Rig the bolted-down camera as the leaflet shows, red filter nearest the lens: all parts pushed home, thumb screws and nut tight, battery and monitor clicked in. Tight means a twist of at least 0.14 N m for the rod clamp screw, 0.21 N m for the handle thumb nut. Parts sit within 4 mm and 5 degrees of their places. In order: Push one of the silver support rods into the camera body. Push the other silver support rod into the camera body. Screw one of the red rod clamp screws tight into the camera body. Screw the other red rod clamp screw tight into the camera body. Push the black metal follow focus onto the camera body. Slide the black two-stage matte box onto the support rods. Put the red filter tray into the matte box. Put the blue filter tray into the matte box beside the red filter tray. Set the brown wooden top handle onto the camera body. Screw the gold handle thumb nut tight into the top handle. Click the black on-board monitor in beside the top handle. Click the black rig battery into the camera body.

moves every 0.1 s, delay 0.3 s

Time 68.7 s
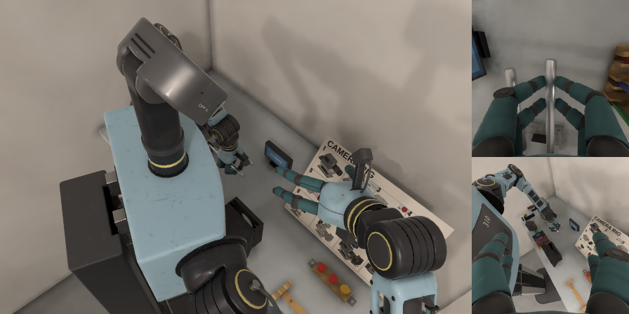C552 R534632338473554580596521518112t519434631i519566631m481566631r481434631e546661245 L498760442511599509425515435008t518512630i519488630m481488630r481512630e444653466

hold
hold
hold
hold
L496501504
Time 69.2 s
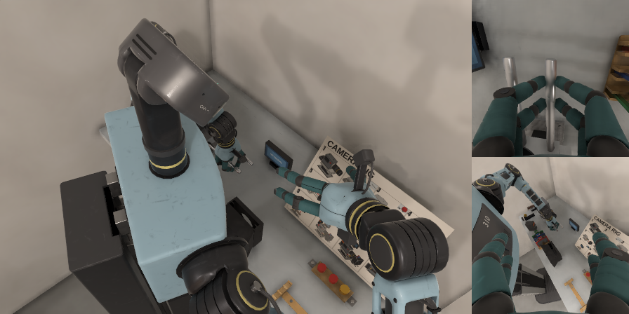C552 R535633337473554580596521518112t519434631i519566631m481566631r481434631e546661245 L496760445511599509425515435008t519512630i519488630m481488630r481512630e441652465

L495501505
hold
hold
hold
hold
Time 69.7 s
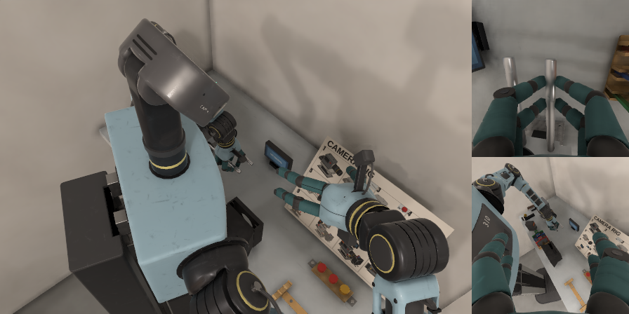C552 R535633337473554580596521518112t519434631i519566631m481566631r481434631e546661244 L496760445512599509425515435008t519512630i519488630m481488630r481512630e441652465

L494501503
L493501502
hold
hold
hold
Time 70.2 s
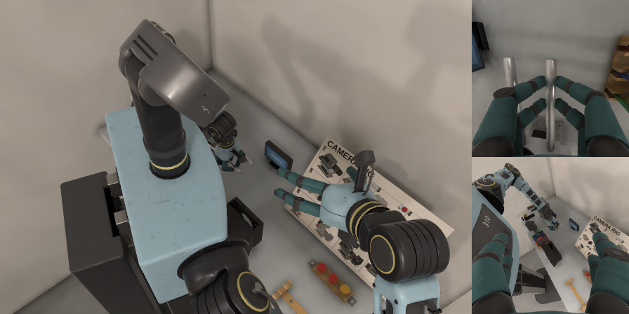C552 R535633337473554580596521518112t519434631i519566631m481566631r481434631e546661245 L496760445512599509425515435008t519512630i519488630m481488630r481512630e441652465

L498500501500500500500
hold
hold
hold
L499500500
hold
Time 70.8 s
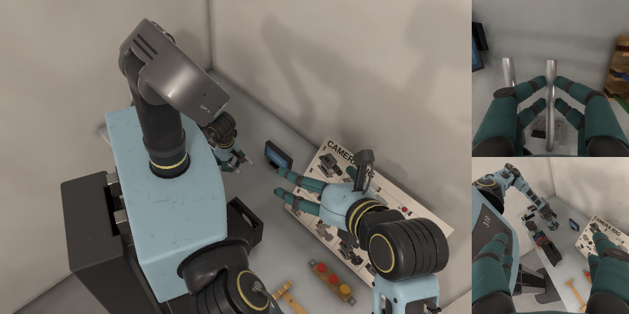C552 R535633337473554580596521518112t519434631i519566631m481566631r481434631e546661245 L495760445512599509425515436008t519512630i519488630m481488630r481512630e440652465

hold
hold
hold
hold
hold
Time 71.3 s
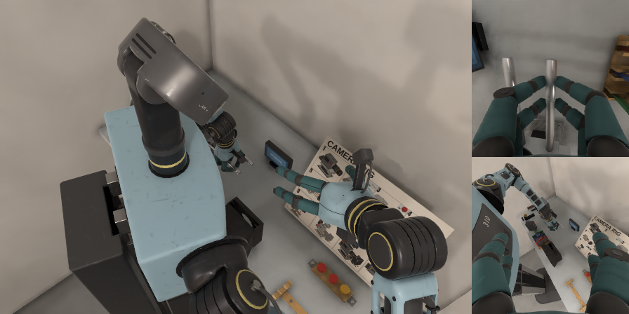C552 R534633338473554580596521518112t519434631i519566631m481566631r481434631e546661245 L495760445512599509425515436008t518512630i519488630m481488630r481512630e441652465

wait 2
Lt500485493i500525485m500523487r500477488
Lt500499499i500503499m500502499r500498499
Lt500502500i500498500m500498500r500502500
Lt500504500i500496500m500496500r500504500
Lt500506500i500493500m500493500r500506500
Lt500507500i500492500m500492500r500507500
Li500494500m500495500
Li500497500r500503500
Lt500500501m500499500
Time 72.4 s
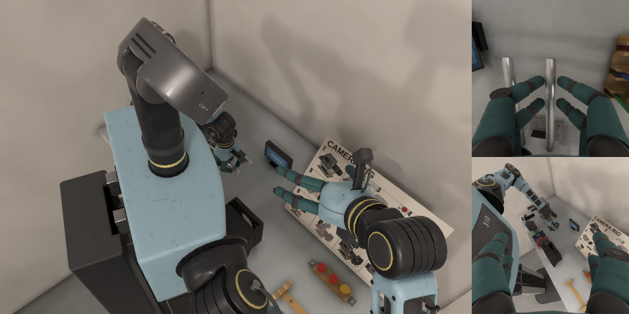C552 R534633338473554580596521518112t519434631i519566631m481566631r481434631e546661245 L495760445512599509425515436019t518518630i519483631m481483630r481517631e441652465

Lt500500501m500499501
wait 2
L494486500500500501500t500505500i500495500m500495500r500505500
L490472499500499501500i500494500r500506500
L496458489499496500500
L508453475498493499500t500502500
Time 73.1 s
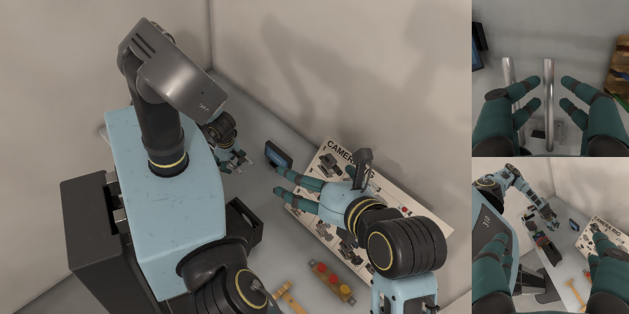C552 R534633338473554580596521518112t519434631i519566631m481566631r481434631e546661245 L495760445512599509425515436027t518522631i519479631m481478631r481521631e441652465

L527460460497490498500i500499500
L543470450496487497500
L551479443495486496500
L551483438494485496500e567520504
L546485433494485495500e571520498
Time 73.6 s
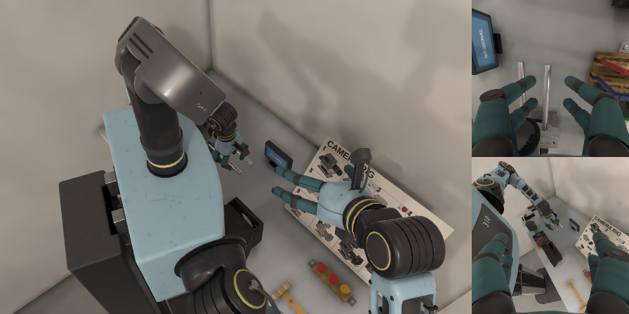C552 R534632338473554580596521518112t519434631i519566631m481566631r481434631e546661245 L498744436512599508431514429038t518527631i519473631m481473631r481527631e435648464

L542487430494484495500
L542491430494484494500
L545496432494484495500
L547499433494484495500
L548502434494484495500
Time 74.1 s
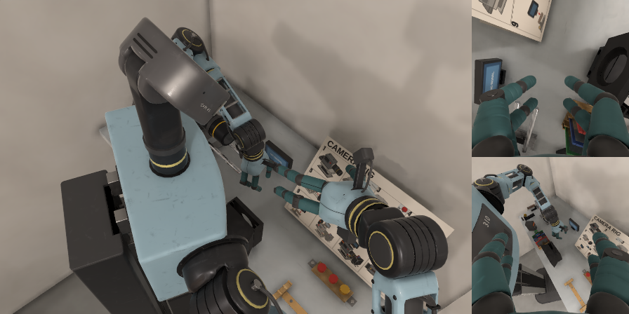C552 R535633338473554580596521518112t519434631i519566631m481566631r481434631e546661245 L517738413516599503447512416038t518527631i519473631m481473631r481527631e462656465

L548508435494484494500
L547516436494485494500
L544528439494485494500
L541537443494486494500
L537544449495487494500
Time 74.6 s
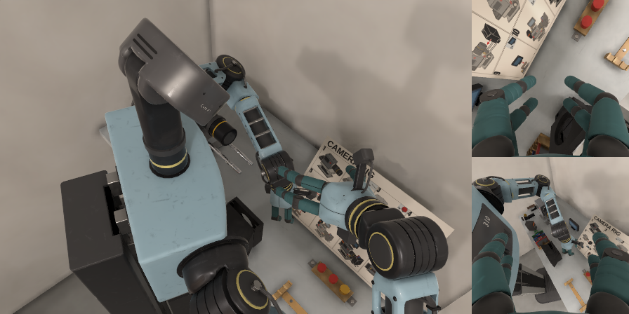C552 R535633338473554580596521518112t519434631i519566631m481566631r481434631e546661245 L537738385522598501469507405038t518527631i519473631m481473631r481527631e491668451

L533546455495489495500
L524545467497492496500
L515540480
L506528492499498497500
hold
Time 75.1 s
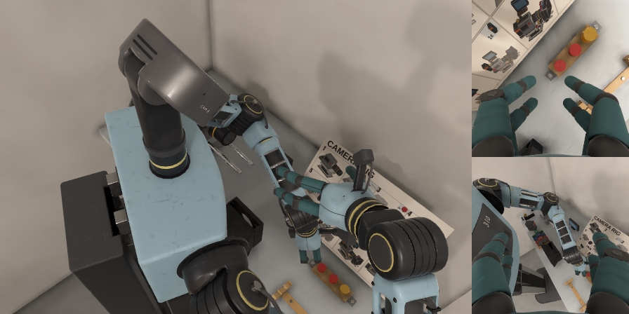C552 R534633337473554580596521518112t519434631i519566631m481566631r481434631e546661245 L557755359528596499490501400038t518527631i519473631m481473631r481527631e504680426

hold
L499502503
hold
hold
hold
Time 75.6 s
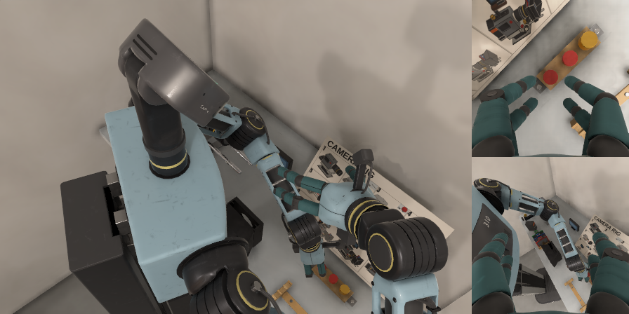C552 R534633338473554580596521518112t519434631i519566631m481566631r481434631e546661245 L559764356530595498493500400038t518527631i519473631m481473631r481527631e504685417

hold
hold
hold
hold
hold
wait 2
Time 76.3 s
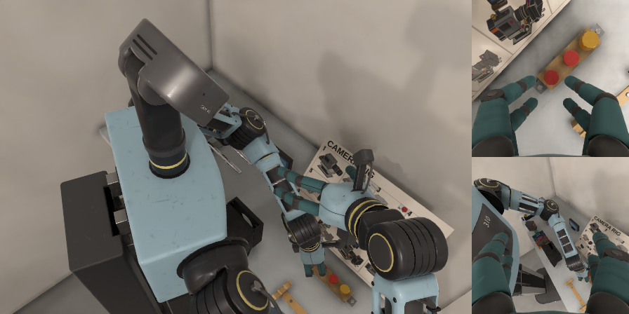C552 R534633337473554580596521518112t519434631i519566631m481566631r481434631e546661245 L560764356530595498493501400038t518527631i519473631m481473631r481527631e504685418

hold
L498499501
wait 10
L500511500499500500500
L501521499
L501525499
L500520499
L498512500
hold
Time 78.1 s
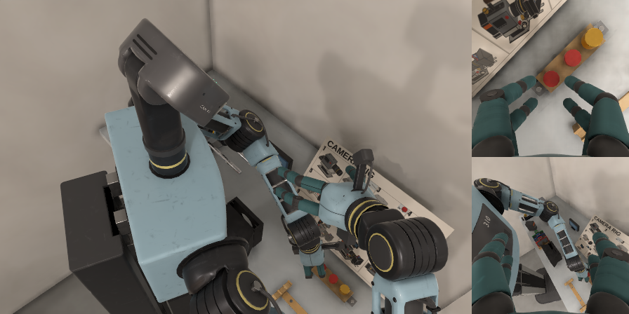C552 R534633338473554580596521518112t519434631i519566631m481566631r481434631e546661245 L560768356530595498493500400038t518527631i519473631m481473631r481527631e504686416

L498502501
hold
hold
hold
Lt500495500i500510500m500505500r500490500
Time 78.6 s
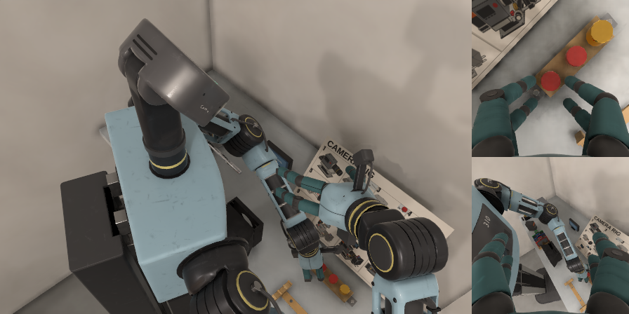C552 R534633337473554580596521518112t519434631i519566631m481566631r481434631e546661245 L560773356530595498493500400038t518527631i519473631m481473631r481527631e503688414

hold
Lt500495500i500505500m500505500r500494500
Lt500495500i500504500m500505500r500496500
Lt500495500m500505500r500498500
Lt500499500i500501500m500501500r500499500
Lt500490496i500517493m500515494r500484494
Lt500480491i500531484m500528486r500471485
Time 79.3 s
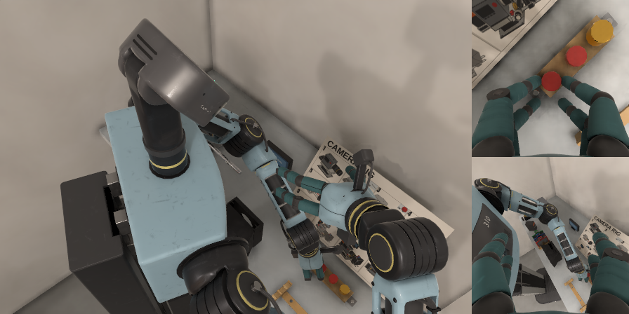C552 R534633337473554580596521518112t519434631i519566631m481566631r481434631e546661245 L560773355530595498493500400025t518522631i519481631m481478631r481519631e503688414

Lt500478489i500534481m500530483r500470483
Lt500479491i500532484m500519490r500481490
Lt500483493i500528487m500513494r500487494
Lt500484494i500526488m500511495r500489495
Lt500486495i500525489m500510496r500491496
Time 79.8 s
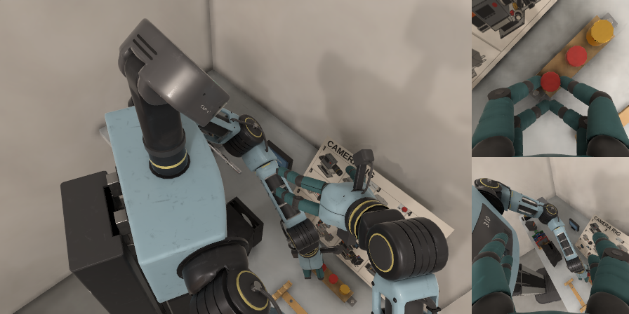C552 R534633337473554580596521518112t519434631i519566631m481566631r481434631e546661245 L560773356530595498493500400019t518518630i519482630m481494626r481504625e503688414

Lt500487496i500523491m500508497r500493497
L499497501t500489497i500520492m500506498r500495498
L499489501t500489497i500519493m500504498r500496498
L499478502t500490497i500516494m500503499r500498499
L497463506500496500500t500492498i500514495m500501500r500500499
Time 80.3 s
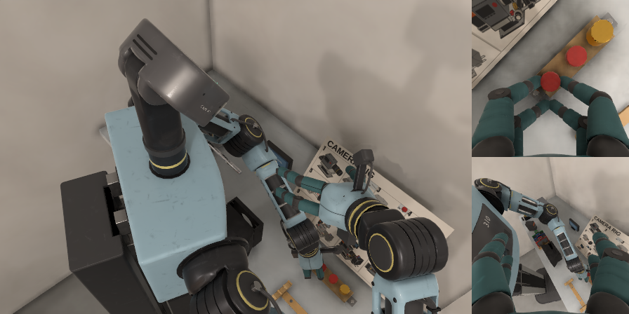C552 R534633337473554580596521518112t519434631i519566631m481566631r481434631e546661245 L560773355530595498493500400020t518518630i519482631m481493627r481505627e503688414

L494451512500490500500t500493498i500512496m500499500r500502500
L488444524500480500500t500494498i500511497m500498501r500502501
L483442534500471500500i500510497m500497501r500503501
L480442541500465500500
L479444544500463501500
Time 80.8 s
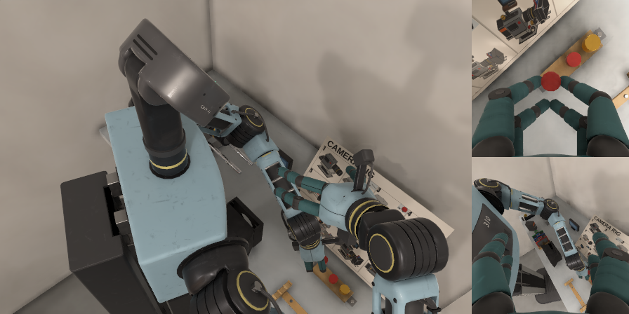C552 R535633337473554580596521518112t519434631i519566631m481566631r481434631e546661245 L559760358531595499499499400020t518519631i519482631m481492628r481507627e504685419

L479445545501462501500i500512496m500500499r500499500
L480445545501462501500t500492498i500514495m500503499r500497499
L479447546501461501500i500515495r500496499e493481525
L479450546501461501500m500503499e496471527
L479458546502462501500i500514495e498462528
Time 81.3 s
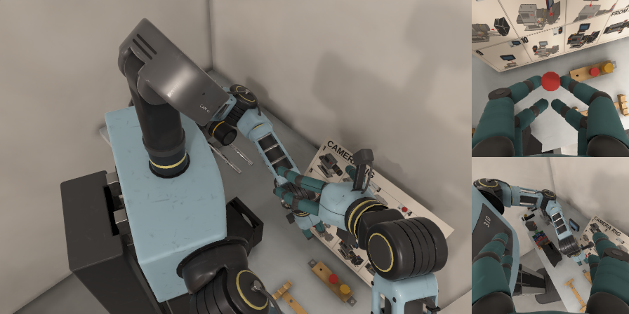C552 R534633338473554580596521518112t519434631i519566631m481566631r481434631e546661245 L551736375528595513547498412021t518519631i519482631m481490628r481509628e500679434

L479468545501462501500t500493498i500511496m500499500r500501500e495465526
L479481545501462501500t500494498i500509497m500497501r500503501e489472525
L479491545501461501500i500508497m500496501r500504501e484479523
L479496546501461501500t500495498e479487521
L479499546501461501500i500509497e475493520
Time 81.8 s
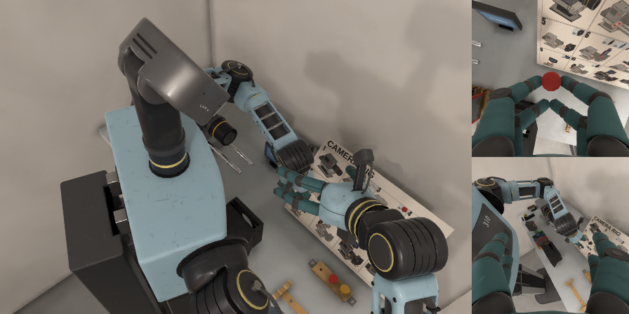C552 R534633338473554580596521518112t519434631i519566631m481566631r481434631e546661244 L544719392518595525583499444020t518519631i519483631m481492628r481506627e497668446

L479500546500461501500t500492498i500513495m500503499r500497499
L479500546500462501500t500489497i500518493m500508497r500492497
L479500546500462501500t500487495i500521491m500511495r500489495
L479500546501462501500t500488496i500520492m500508497r500492497
L479500545501462500500t500490497i500517494m500503499r500497499
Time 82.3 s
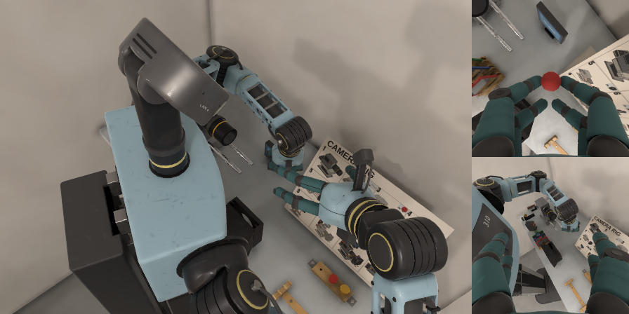C552 R534633338473554580596521518112t519434631i519566631m481566631r481434631e546661244 L534717413500595530600499502021t518519631i519482631m481489628r481509628e487663455

L479500545501462500500t500492498i500515495m500501500r500499500
L479499545501463500500i500514495m500500501r500501500
L479499546501463501500t500493498i500512496m500499501r500502501
L479500546500463501500t500494498i500510496m500497501r500503501
L479500545500463500500t500495499i500509497m500496501r500504501
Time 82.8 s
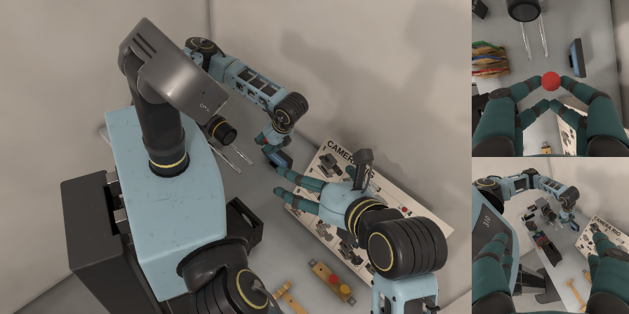C552 R534633338473554580596521518112t519434631i519566631m481566631r481434631e546661244 L526717430485595526587500549020t518519631i519482631m481492627r481506627e473660462

L479500545500463500500t500496499i500508497m500495501r500504501
L479500545501463500500m500497501
L478502545501462500500t500494498i500510497m500500499r500500501
L479506545501462500500t500492498i500512496m500504499r500496499
L478512545501463500500t500491497i500514495m500506498r500494498
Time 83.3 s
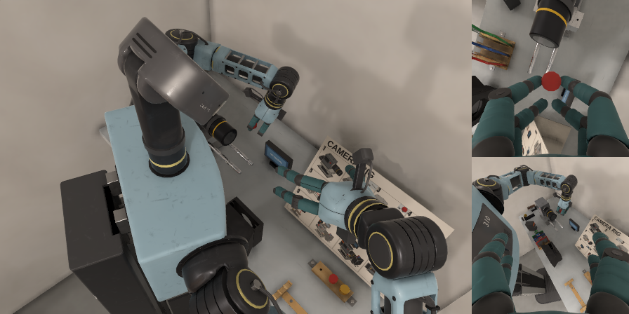C552 R534632338473554580596521518112t519434631i519566631m481566631r481434631e546661244 L517718451473595513544501590021t518520631i519482631m481488629r481510628e460656465

L479517546501463500500
L478522545500463500500i500513495m500502499r500498499
L478523545500463500500t500493498i500511496m500498500r500501500
L477524545501463500500t500494499i500510497m500497501r500503501
L477524545501463500500t500495499i500509497m500497501r500503501
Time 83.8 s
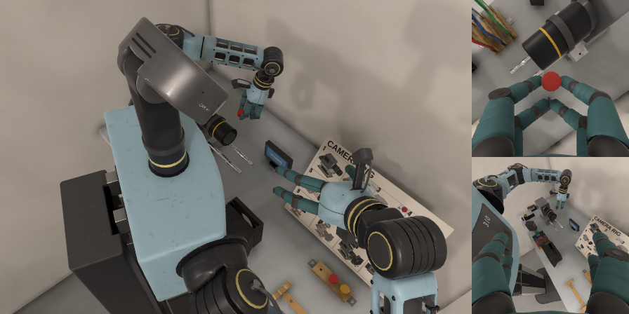C552 R534632338473554580596521518112t519434631i519566631m481566631r481434631e546661244 L508722470469595497491500600020t518519631i519482631m481492628r481506627e451653466

L477525545501463500500
L476527541501464500500m500498501r500502501
L474534528502470500500i500508498r500502501
L473540513502478500500
L478539502502488500500m500499500
